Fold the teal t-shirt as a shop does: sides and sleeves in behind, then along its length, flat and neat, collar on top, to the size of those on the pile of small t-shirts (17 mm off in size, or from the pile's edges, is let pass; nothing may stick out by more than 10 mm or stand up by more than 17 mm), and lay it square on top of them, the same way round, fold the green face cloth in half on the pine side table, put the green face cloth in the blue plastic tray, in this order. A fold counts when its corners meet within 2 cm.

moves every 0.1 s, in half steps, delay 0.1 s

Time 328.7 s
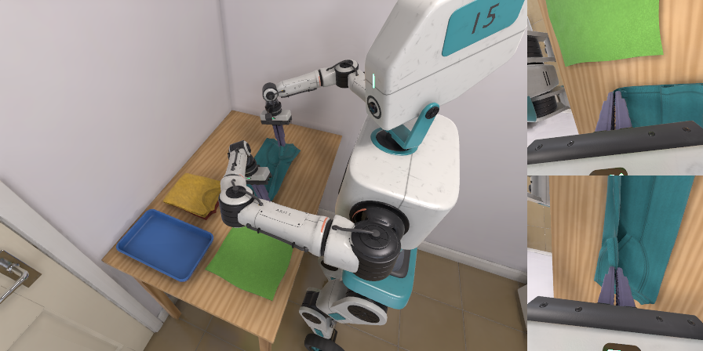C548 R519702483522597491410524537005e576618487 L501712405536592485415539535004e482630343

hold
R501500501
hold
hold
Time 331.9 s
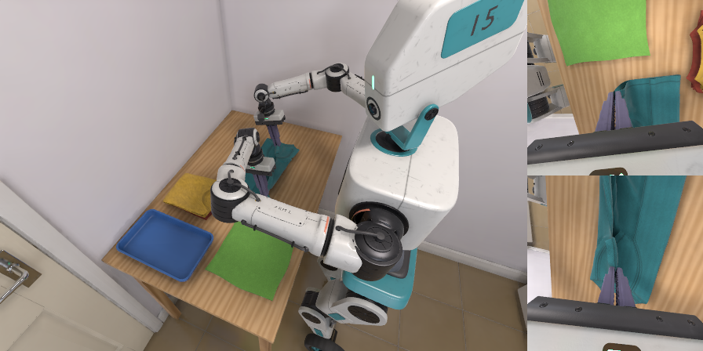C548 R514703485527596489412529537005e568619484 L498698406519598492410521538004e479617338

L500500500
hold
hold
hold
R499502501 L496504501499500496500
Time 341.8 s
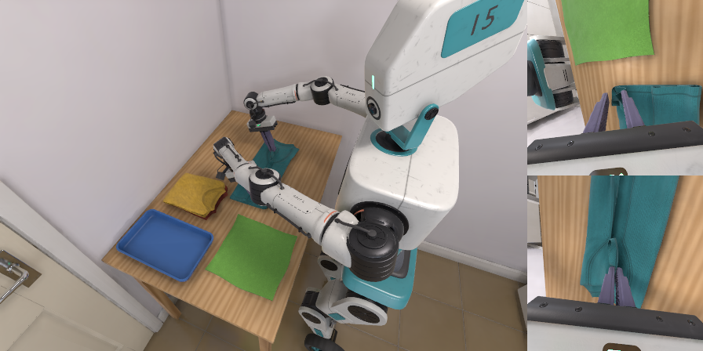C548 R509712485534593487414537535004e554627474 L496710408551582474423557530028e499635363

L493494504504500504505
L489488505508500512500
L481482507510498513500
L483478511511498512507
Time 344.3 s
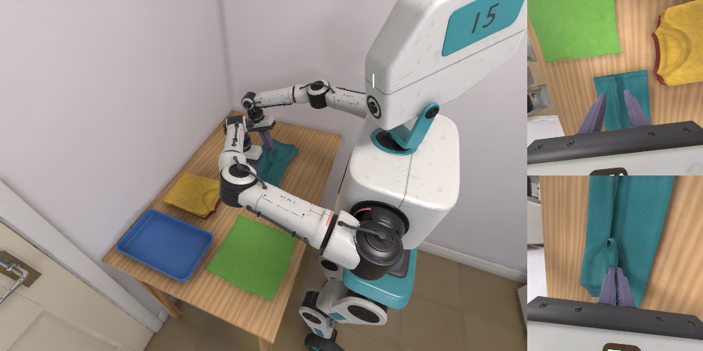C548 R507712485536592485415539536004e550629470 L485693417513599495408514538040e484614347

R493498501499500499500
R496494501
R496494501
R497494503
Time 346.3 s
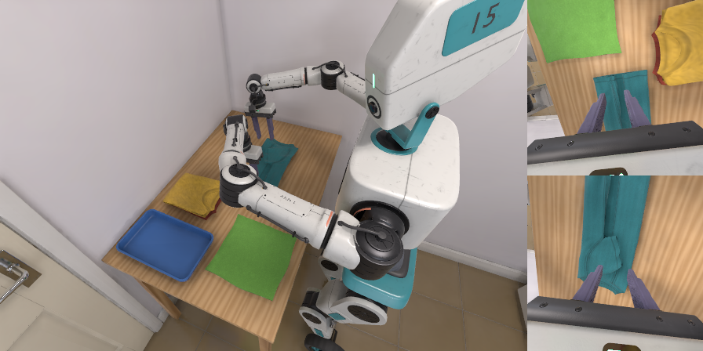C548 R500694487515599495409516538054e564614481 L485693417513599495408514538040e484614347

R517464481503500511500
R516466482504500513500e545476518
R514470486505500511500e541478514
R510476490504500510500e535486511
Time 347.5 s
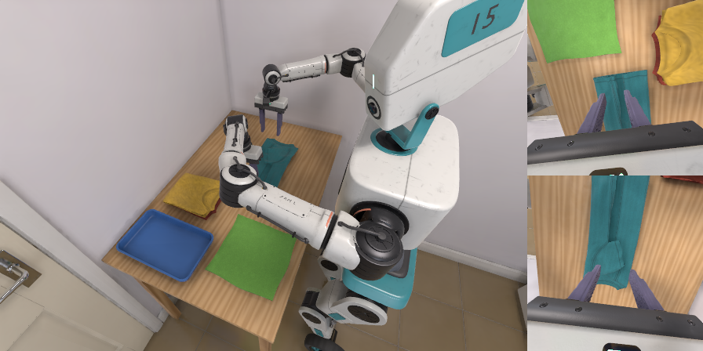C548 R505682482500600500408500538061e580607488 L485693417513599495408514538040e484615347

R497500497 L500500497 B500500498
R497500497 L499500496 B500500496
R496500496500498500500 L499500496500498500500 B500500494
R494500494 L497500494 B501500492
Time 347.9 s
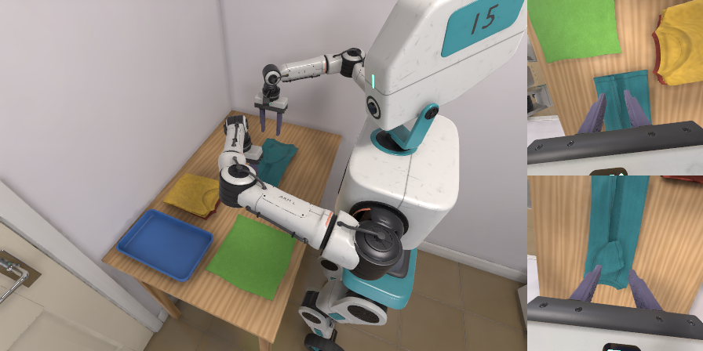C548 R506682482500600500408500539060e580607488 L485693417513599495409514538040e483615347

R490500493500498500500 L496500490500498500500 B501500490
R488502490500496500500 L495500489500496500500 B501500488
R485500487500496500500 L493500487500496500500 B501500486
R482498487500496500500 L492498483500496500500 B501500485
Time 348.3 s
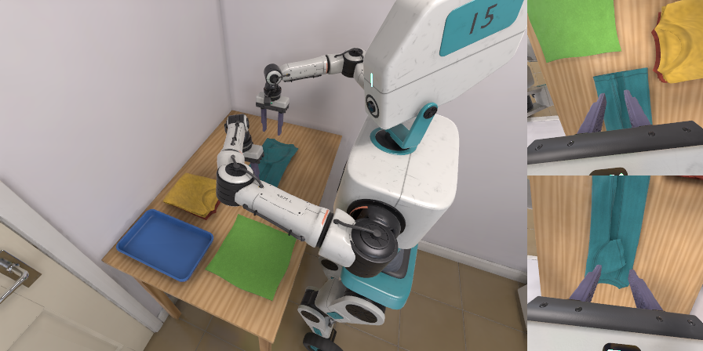C548 R507682483500600500408500540060e582607488 L486693418513599495409514539040e481614348

R478500485500494500500 L491500479500494500500 B501500483
R476500481500494500500 L489500477500494500500 B501500482
R474500478500494500500 L488500476500494500500 B501500480
R471500478500492500500 L488500473500492500500 B502500479
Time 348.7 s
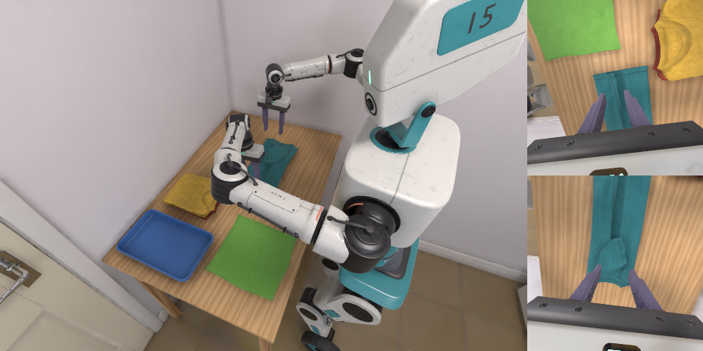C548 R509682484500600500409500541060e583607486 L486693419512599495409513540040e478614349

R468500478501492501500 L487500471500492500500e485492470 B502500478
R467500477501492501500 L484500469499492499500e485490467 B502500478
R465500472500492500500 L484500466499492499500e485492470 B501500477
R462500472500492500500 L484500466500492500500 B501500477
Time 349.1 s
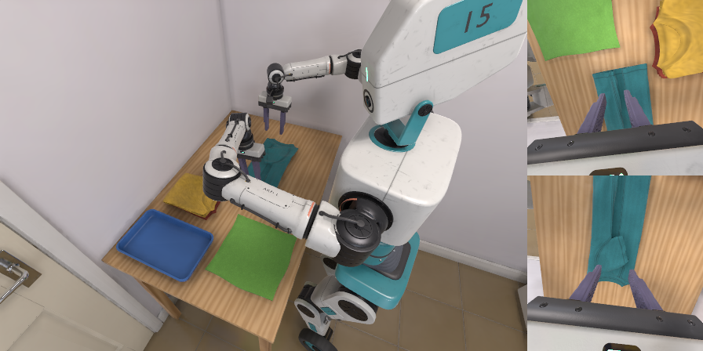C548 R510682484500600501409500541060e584607485 L487693420512599495410513541040e473613350

R462500472500490500500 L484500466500490500500 B502500477
R462500472500490500500 L482500464500490500500 B502500476
R461500474500490500500 L481500466500492500500 B502500476
R462500472500492500500 L484500466499492499500 B502500477
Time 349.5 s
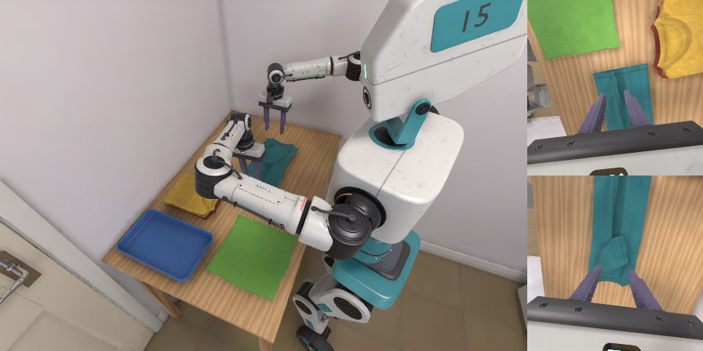C548 R510682484501600500409500541060e584607482 L487693420512599495410513541040e468612351

R462500472499492501500 L484500466499490499500 B502500478
R462502472500490503500 L482502464500490500500 B501500478
R464500474501490501500 L484500466500492500500 B501500478
R464498474500492500500 L484500469500492500500 B501500480
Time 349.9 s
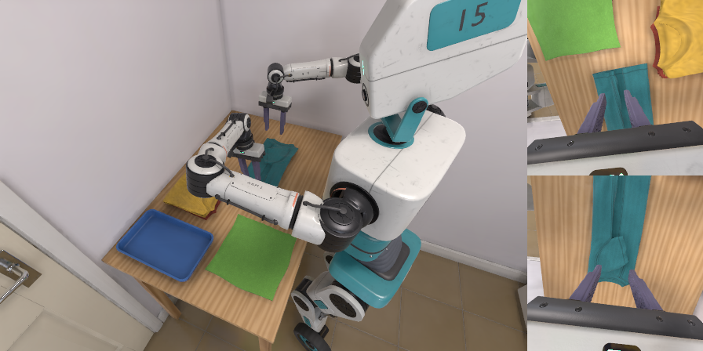C548 R510682484500600500409500542060e584608479 L487693420513599495410514541040e464611351

R464500477500492500500 L484500469499492501500e491490473 B501500481
R465502475500492500500 L484500469497492500500 B501500482
R469500477500492500500 L485498473500492500500 B502500484
R471500478500492500500 L486500474500492500500 B502500486
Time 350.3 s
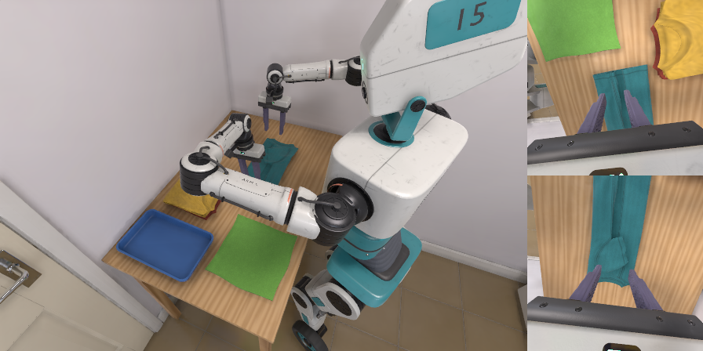C548 R509682484500600500409500541060e583609475 L487693420512599495410513541040e460610352

R471500481500494500500 L488500476500494500500 B501500487
R475500482501494501500 L489500477499494499500 B500500489
R479498484501494501500 L491500481499494499500 B500500491
R482500487500496500500 L492500483500496500500 B501500493
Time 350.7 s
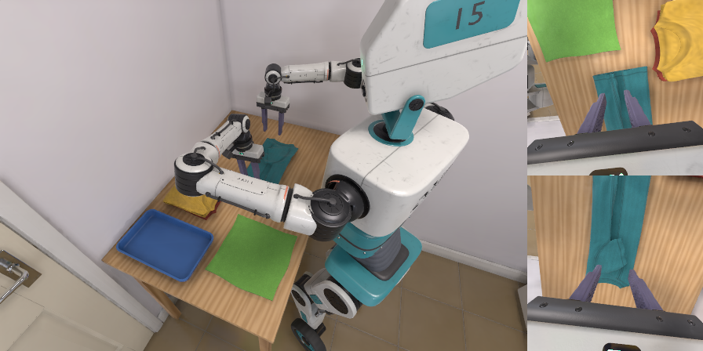C548 R508682483500600500408500540060e582609472 L486693419512599495409513540040e458610351

R485502490500498500500 L492502486500496500500 B501500494
R487500493500498500500 L495500491
R490498496500496500500 L496500493500498500500
R492500494 L496500493
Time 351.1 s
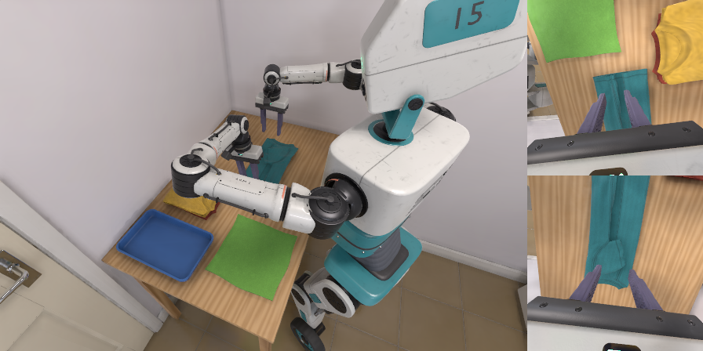C548 R506682482500600500408500539060e580610470 L485693418513599495409514538040e456610350

R493500496 L497500494
hold
R499500499 L499500499
hold
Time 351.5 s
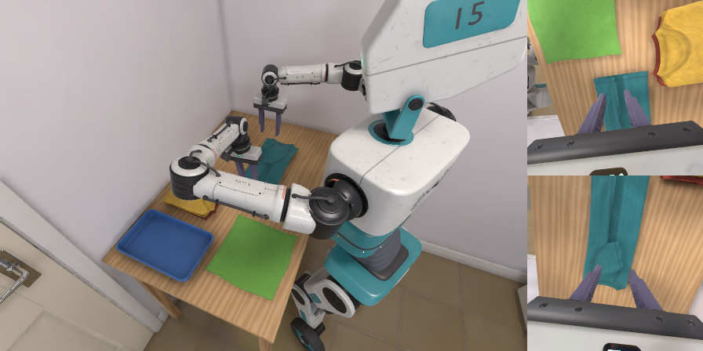C548 R505682481500600500407500538060e579610469 L484693416513599495408514538040e456610349

L500500500500498500500
hold
hold
hold
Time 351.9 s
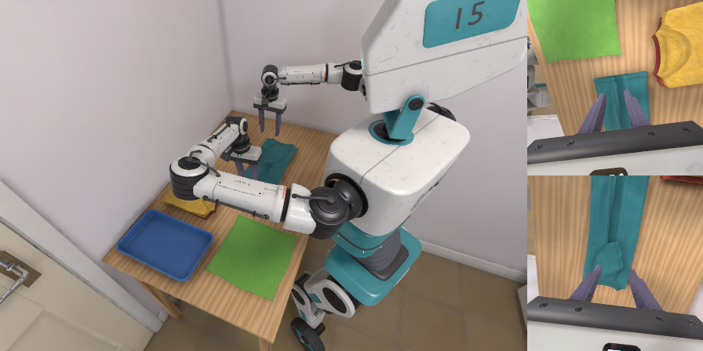C548 R504682481500600500407500538060e578610469 L484693416513599495408514537040e456610349

R500498500
Re500504500 L500498500e501504499
Re500508500 Le500510497
Re500512497 Le500514497
Re500516497 Le502516496
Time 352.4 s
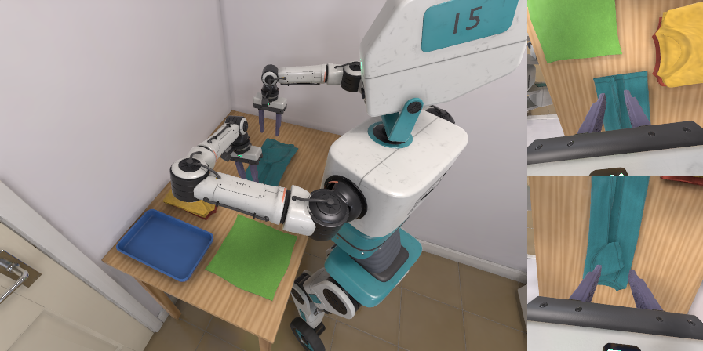C548 R504682481500600500407500538060e579611469 L484693416513599495408513537040e456611349

Re500520497 Le502520496
Re499518496 Le502520496
Re499520496 Le503522497
Re499520496 Le501522499
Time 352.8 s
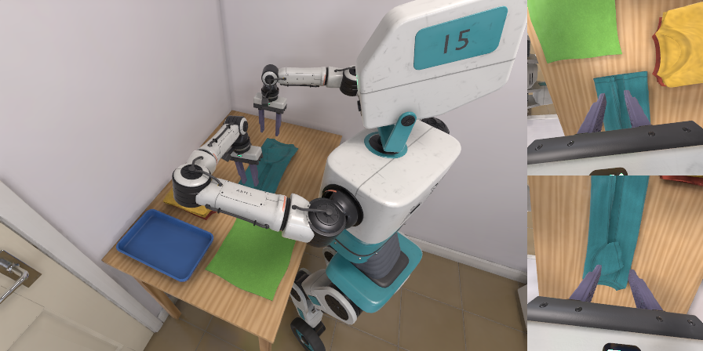C548 R504682481500600500407500538060e579615469 L484693416513599496408513537040e456615348

R500500500e499516496 L500500500e501518499
Re499514496 L500502500e501514499
R500502500 Le501510499
hold
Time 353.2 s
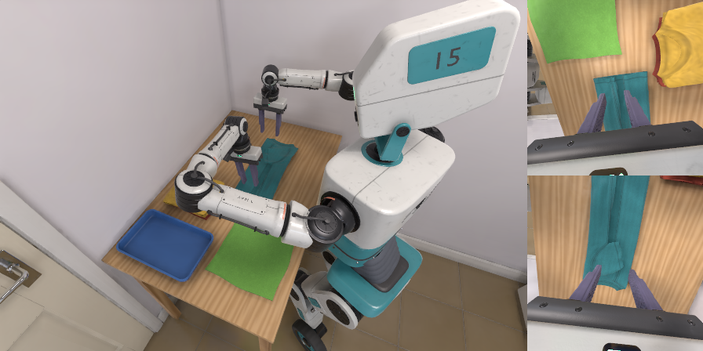C548 R505682481500600500407500538060e578619468 L484693416513599495408513537040e457620347

hold
hold
hold
L496502501501516501500
L491504503501532501500
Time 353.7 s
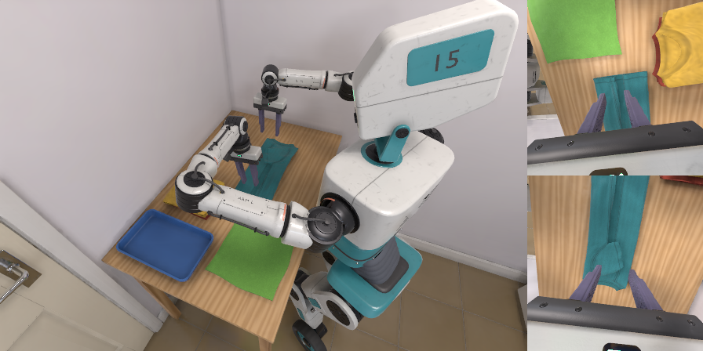C548 R504682481500600500407500538060e578619468 L484693416513599495408514537040e457620347

L490504504503538500500
L489504505504538502504
L487502507504536502500
L487504507504536502500
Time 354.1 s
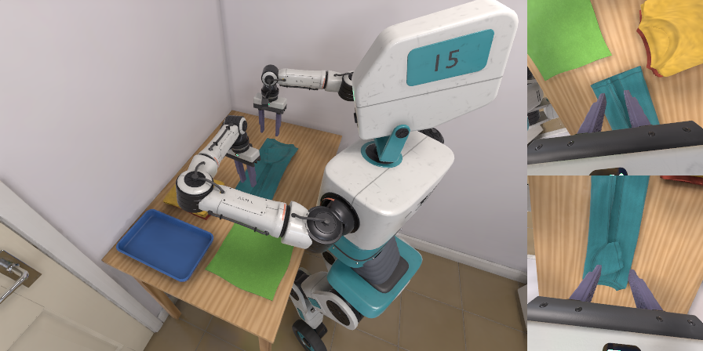C548 R504682481500600500407500538060e578619468 L482694417510599494421512560040e457621348

L486504505503538503500
L484504507503538503500
L483504508504538502500e501498504
L483504508504536502500
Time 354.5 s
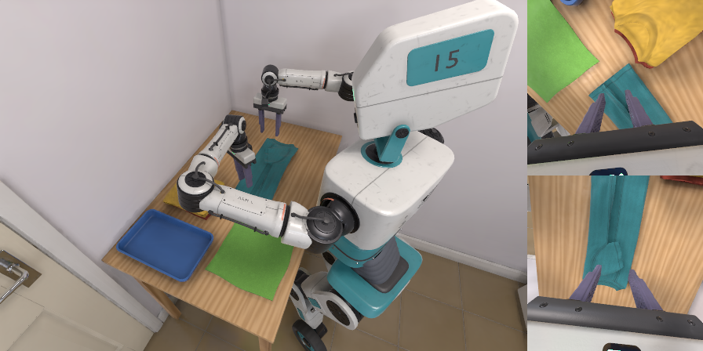C548 R504682481500600500407500538060e578619468 L479694419508600494441509580044e457623350

L483504508503536503500
L483506508503536503503
L484506507504538502500
L484504507504538502500
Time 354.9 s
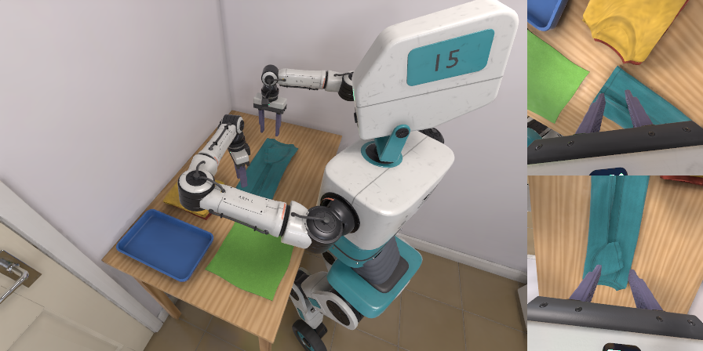C548 R504682481500600500407500538060e578619468 L476695420505600495463507592044e457623350

L483504508504536502500
L483504508504536502497
L484504507503538503500e501496501
L487504507503538503500
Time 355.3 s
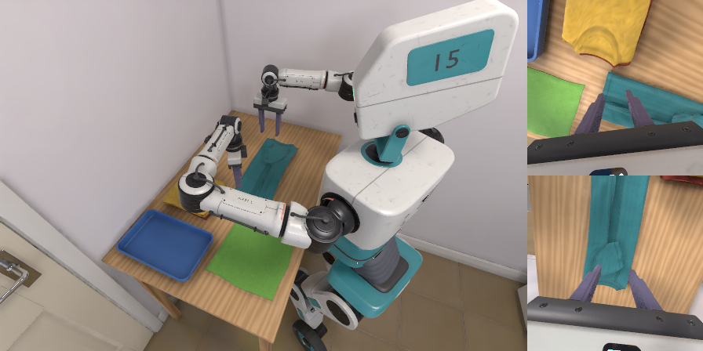C548 R504682481500600500407500538060e578619468 L472696422503600497490504599047e457625350

L488502508504536502508
L487502507503536500500
L489502505503536500500
L493502504504534502500
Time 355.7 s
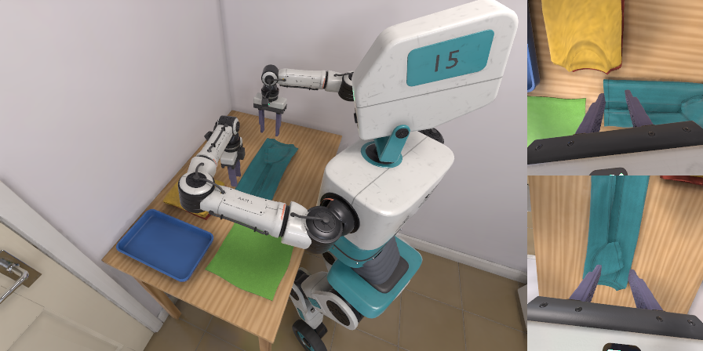C548 R504682481500600500407500538060e578619468 L469697423501600498522501597045e457625350

L496502501503522503500
hold
hold
hold
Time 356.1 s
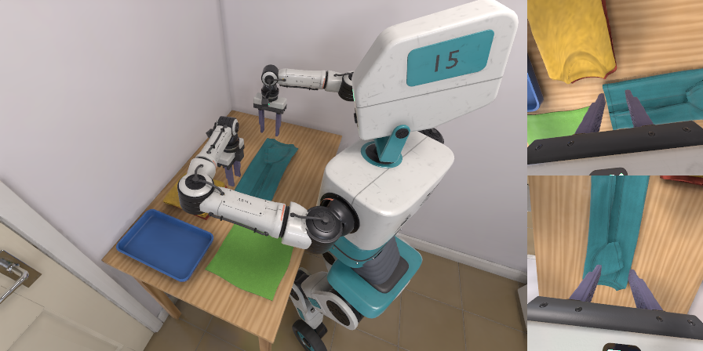C548 R504682481500600500407500538060e578619468 L468697424500600500538500592045e456626350

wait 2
R500500497500496500500
R496502493501492499500
R495502489504488499500
R495504483504482499500
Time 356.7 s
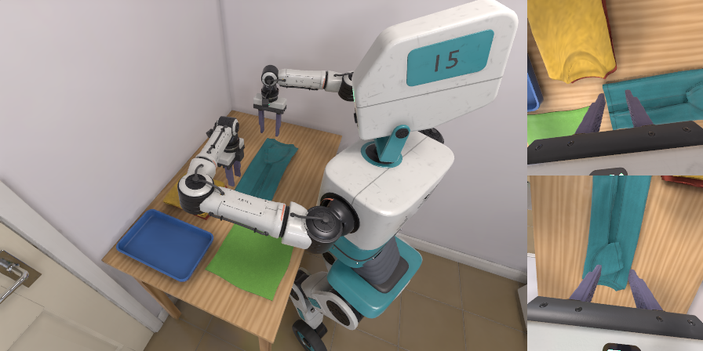C548 R504682480501600501406500535060e578619467 L468697424499600500538500592045e456626350

R493504479504474496500e492488488
R491508473504468496500e483486485
R489508469506464494500e488488484
R492512466507460493500e483488483
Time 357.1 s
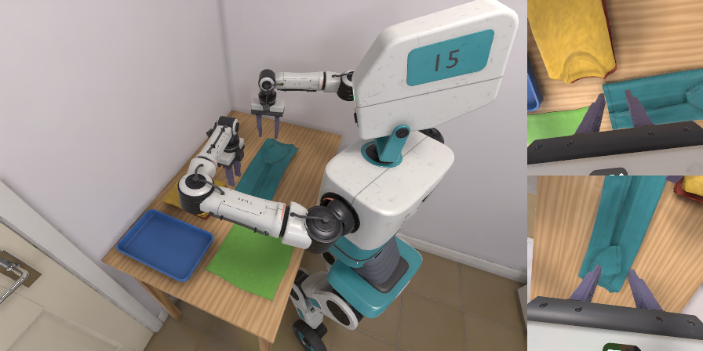C548 R502683476502600505402502517060e576617465 L468697424499600500538500592045e457626350

R494514462509454492500e485486481
R494518456507450490500e482486478
R494522450506444489500e478484474
R497530439505438487500e478484471
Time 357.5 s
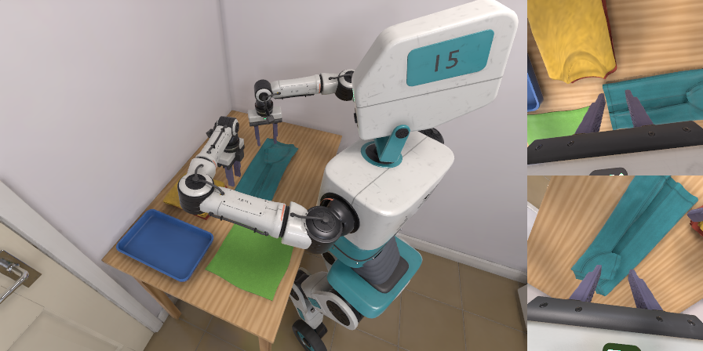C548 R501687467506599512402508483060e572614461 L468697424499600500538500592045e457626350

R499542415497434489500e478482468
R500558381485442495500e477484470
R498560358469466505500e486488480
R495550347456494512500e493498493
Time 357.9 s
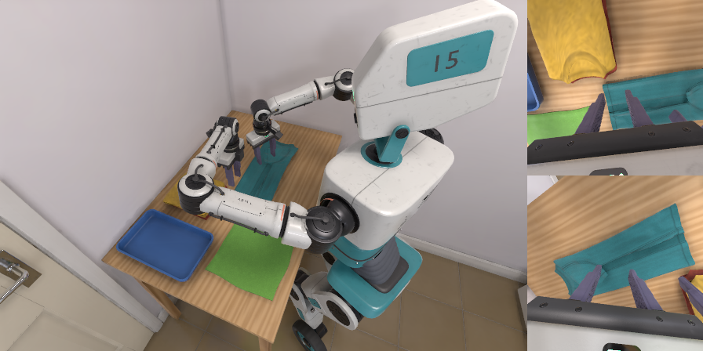C548 R500696448507599512421513440060e567611454 L468697424499600500538500592045e457626350

R488532348447518514500e501504504
R481516352445532514500e504508510
R471502362445542514500e507514516
R465494376443548513500e508522520
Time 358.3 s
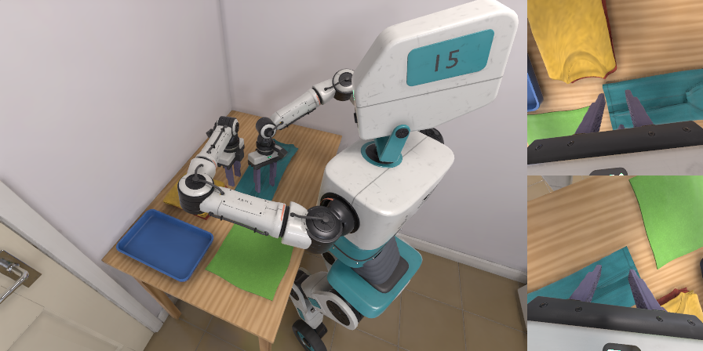C548 R499704419498598482419488443060e567611454 L468697424499600500538500592045e457626350

R459486393445552511500e511526523
R451476411446556510500e512528524
R447468427445558509500
R446462441443560504500
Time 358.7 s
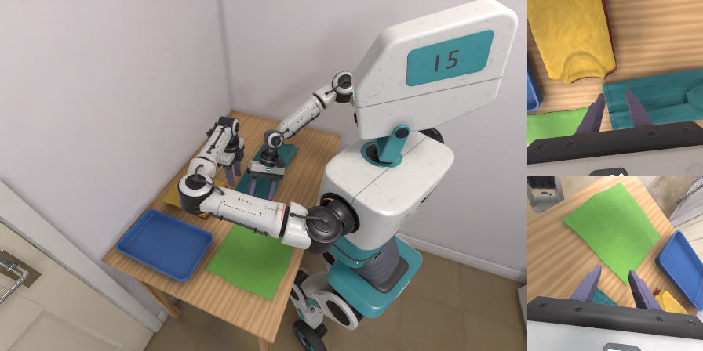C548 R489702391473581447408463491060e568615457 L468697424499600500538500592045e456626350

R446458458442564500500
R450456476441564499500
R453458495439564497500
R457460513439566494500
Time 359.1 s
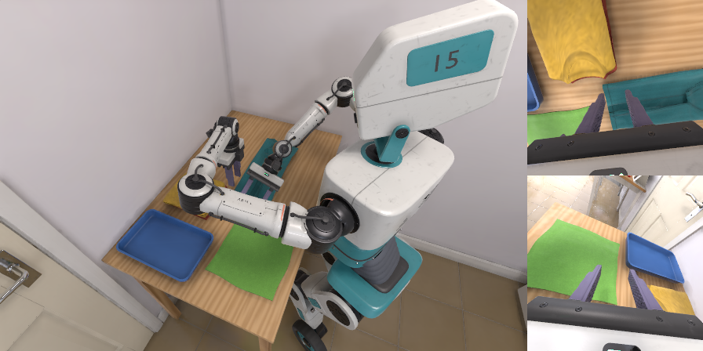C548 R478694381445555437417470547060e570623462 L468697424499600500538500592045e456626350

R464466529439566492500
R474474545441566490500e518540519
R482484562441566490500e518538516 Le500498500
R493494573444566490500e518538516
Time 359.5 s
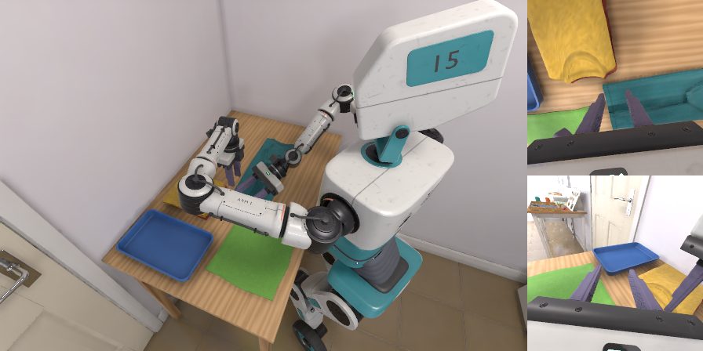C548 R471686387419534452452507587060e574631466 L468697424499600500538500592045e456626350

R507504582445566489500e518540513
R521518588448568489500e518538513
R532526597448570489500e518540510
R541534607445574486500e517534509
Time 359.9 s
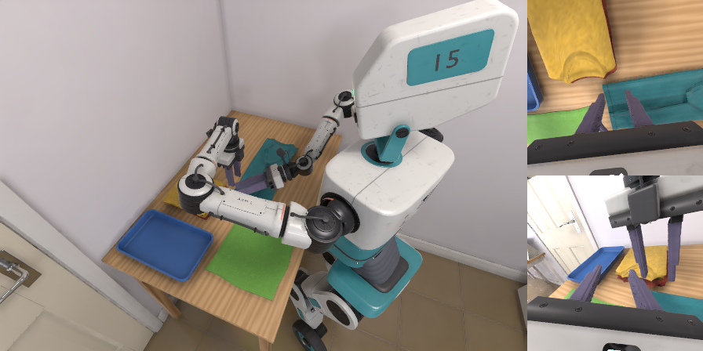C548 R472687404405528485500548588060e578639469 L468697424500600500538500592045e456625350

R545544620440582483500e510522504
R537550617434584483500e497508497
R523544600435580484500e487494493
R514534575439572486500e482484490
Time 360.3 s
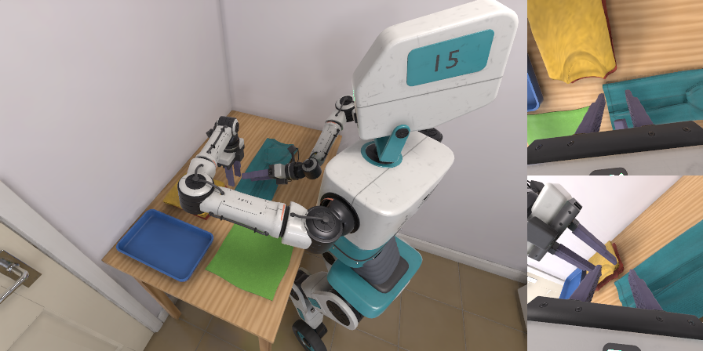C548 R481697429413542525549576542060e581644471 L468697424499600500538500592045e457626350

R511524555442568489500e478474488
R515518539445566492500e479478487
R519514526448564495500e483480488
R524512513451562495500e483478488
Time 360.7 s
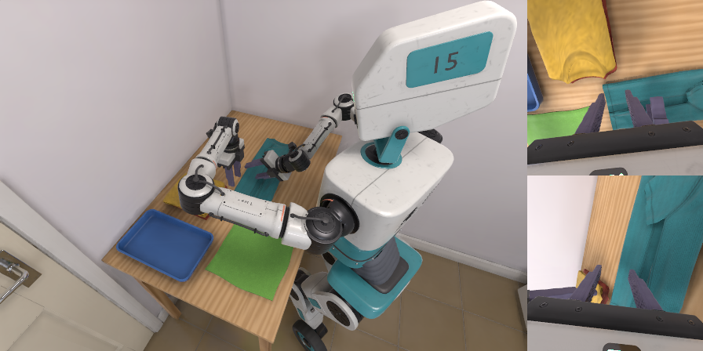C548 R485703442436564542560576476060e577641468 L468697424499600500538500592045e457626350

R527510502452562493500e483480488
R527502491456560492500e482478487
R529500484459556492500e485480490
R527496477462554492500e488482490 Le500500500
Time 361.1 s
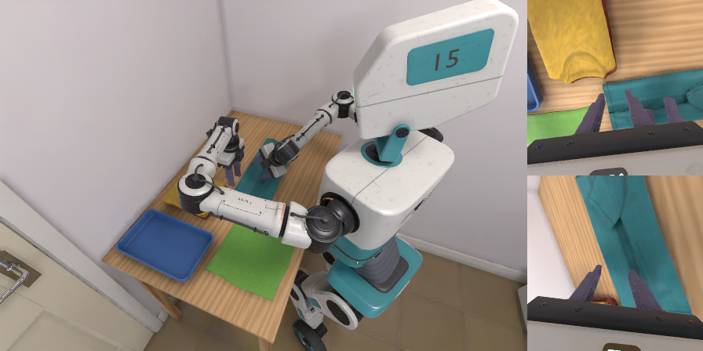C548 R490705443459582540540556427060e573636466 L468697424499600500538500592045e457625350

R528494471465550492500e489484488
R525490465468546492500e489484488 Le500500500
R522486462470544492500e490482490
R521486461473540489500e489486488
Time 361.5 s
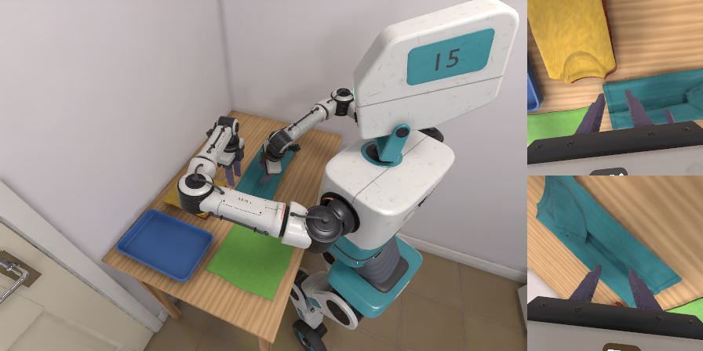C548 R496703437477593528509531405060e571632464 L468697424499600500538500592045e457625350

R521484464476536490500e492488491
R518482464478532491500e493490493
R515482466480528491500e493494493
R512482469483524491500e493494493
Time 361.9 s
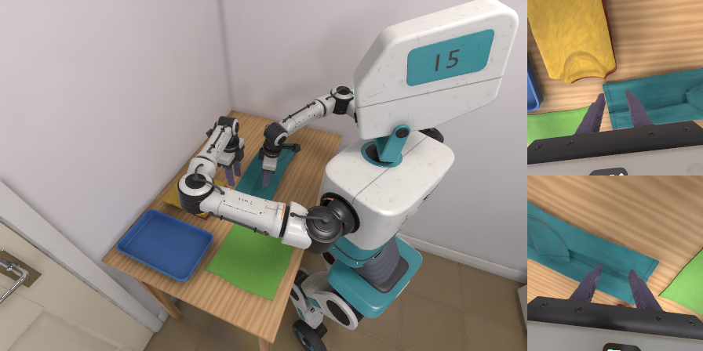C548 R501700428490598514482513402060e569630462 L468697424499600500538500592045e457625350

R512484472485520493500e494492494
R510486476487518493500e494494494
R507488482489514494500e496496496
R505490485493510496500e496498496
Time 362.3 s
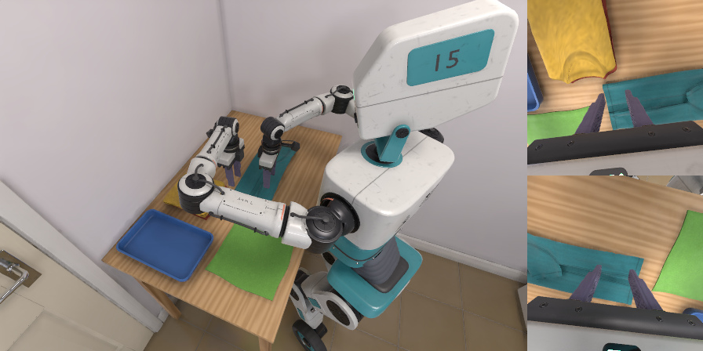C548 R503696422497600504467503406060e568628460 L468697424499600500538500592045e457625350

R504494490494506497500e499498499
hold
R500500500
hold
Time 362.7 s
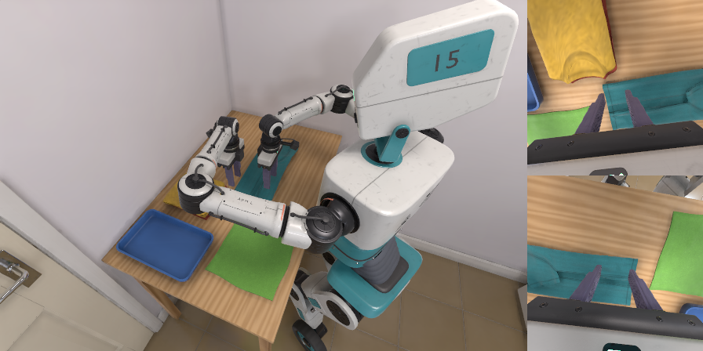C548 R504694420500600500462500407060e568628460 L468697424499600500538500592045e457625350

hold
R497508494500500500486 L500508500
R495518489 L500514500
R493526484 L500520500
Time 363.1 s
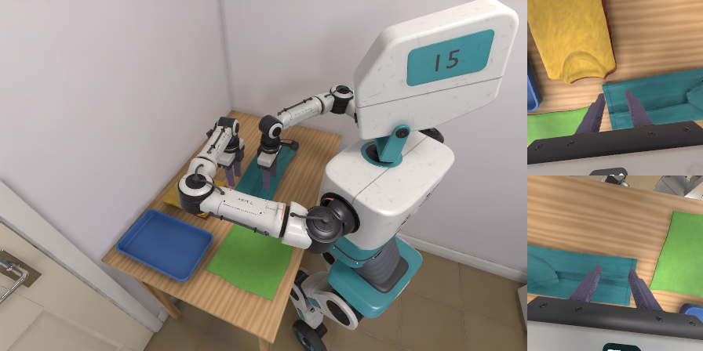C548 R503696419500600500462500407056e567628460 L468698424499600500538500592045e457626350

R493526481 L500522500
R492528480 L500524500
R492532480 L500526500
R492532483 L500526500
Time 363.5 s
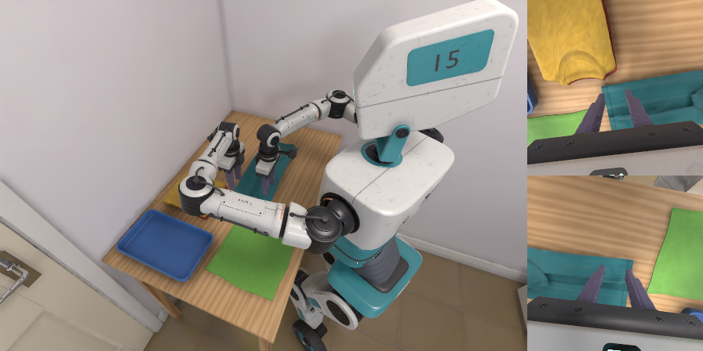C548 R502702415500600500462500407046e565631457 L468703424499600500538500592045e456628350

R493530484 L500526500
R496528487 L500524500
R496526490 L501522499
R497524497 L500520500
